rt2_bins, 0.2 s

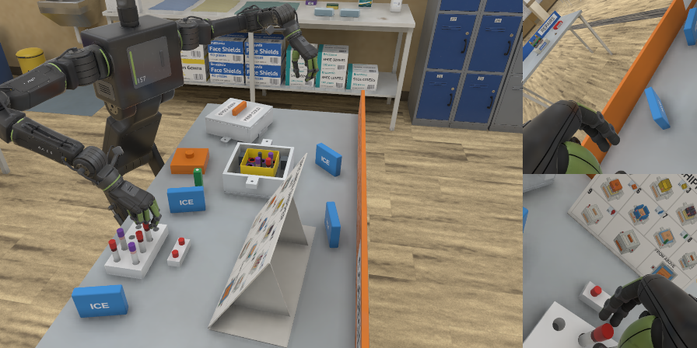R 468 -360 104, 0 0 -100, 88 48 0, 26, tips 15 26 124, 24 67 126, 6 68 125, -10 40 66, -21 39 59. L 468 388 296, 0 0 -100, -100 0 0, 30, tips 15 -24 125, 23 -69 126, 6 -69 125, -10 -40 66, -22 -39 59. Base. Camera 1288 -823 865, -53 63 -57, 77 64 -1

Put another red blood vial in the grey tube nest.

0 128 128 127 128 128 128 206 128 129 128 128 126 128 128 126 128 128 128 128 128 128 128 128 128 128 128 128 128 174 128 128 128 128 128 128 128 128 128 128 128 128 128 128 128 128 128 128
